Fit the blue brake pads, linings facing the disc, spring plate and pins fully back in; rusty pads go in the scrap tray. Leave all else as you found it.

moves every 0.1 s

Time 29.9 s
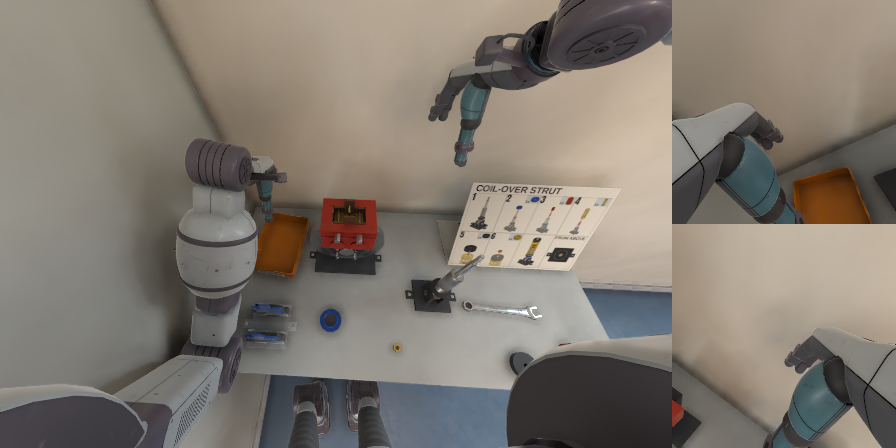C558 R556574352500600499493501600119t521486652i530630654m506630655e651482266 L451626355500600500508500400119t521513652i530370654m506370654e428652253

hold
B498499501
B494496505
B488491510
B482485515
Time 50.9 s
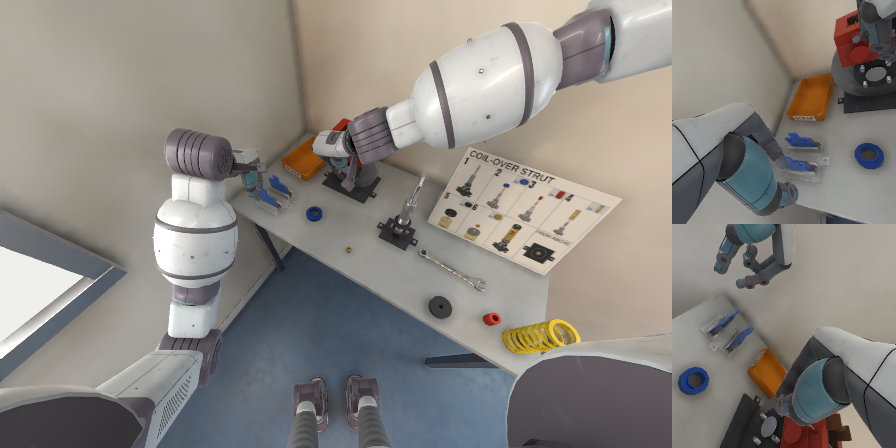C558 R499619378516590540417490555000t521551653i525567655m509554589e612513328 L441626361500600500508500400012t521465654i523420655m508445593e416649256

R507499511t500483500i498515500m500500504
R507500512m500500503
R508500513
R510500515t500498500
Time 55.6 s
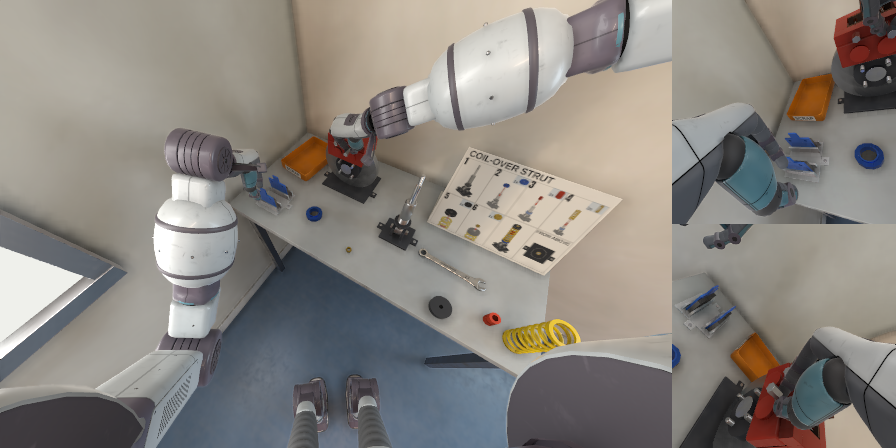C558 R510619396516590540417490555000t522549653i525569655m509556579e615511325 L441626361500600500508500400012t521465654i523420655m508445593e416649256

R496500495t502517494i502483494
R493500489t503517494
R491499484i503483493
R488499481
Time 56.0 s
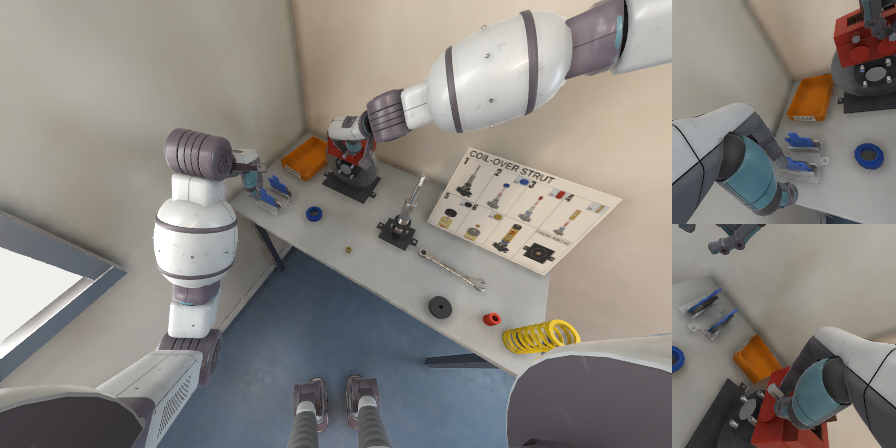C558 R508619393516590540417490555000t521549653i524569655m509556578e615512325 L441626361500600500508500400012t521465654i523420655m508445593e416649256

R487499480
R486500479
R487500479
R489500482
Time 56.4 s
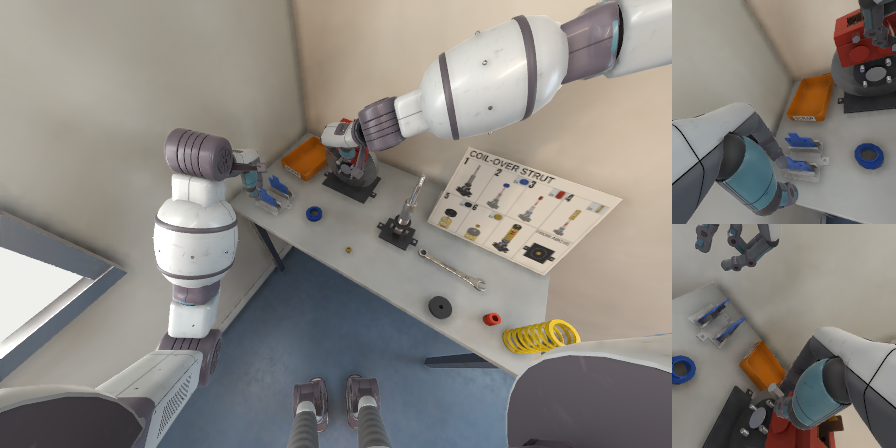C558 R504619386516590540417490555000t521549653i525569654m509556579e613512327 L441626361500600500508500400012t521465654i523420655m508445593e416649256

R491500486
R495500491
hold
hold
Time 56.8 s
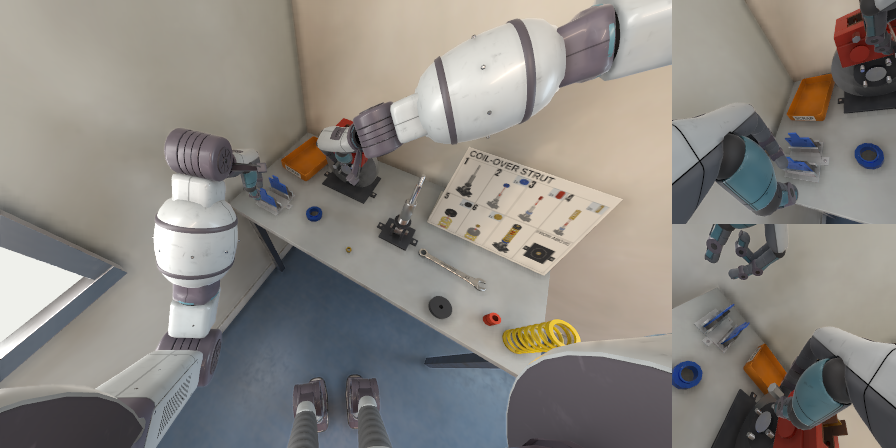C558 R502619382516590540417490555000t521549653i525569654m509556579e612513327 L441626361500600500508500400012t521465654i523420655m508445593e416649256

R499499499
hold
R499500500t502509497i501492497
R500500501t499500500i500499500
R501500501t500499500i500501500
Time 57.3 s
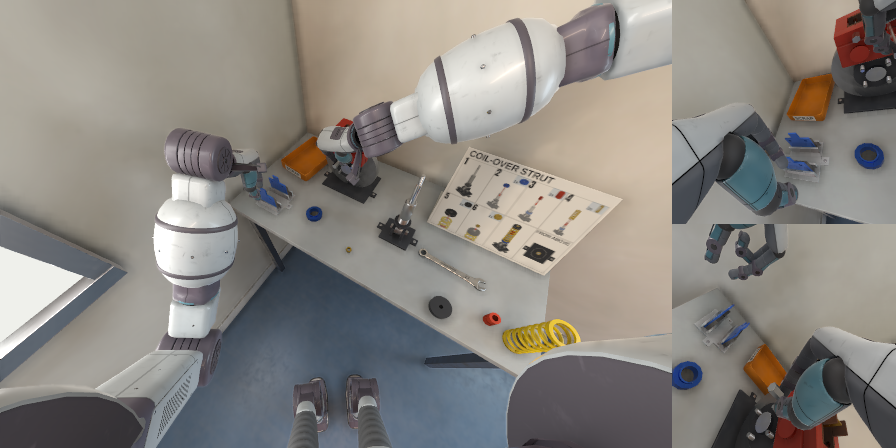C558 R502619382516590540417490555000t521549653i524569655m509556579e612513327 L441626361500600500508500400012t521465654i523420655m508445593e416649256

Rt500499500
R501500501t500499500
Ri500500499
Rt500495500i499504500m500500501
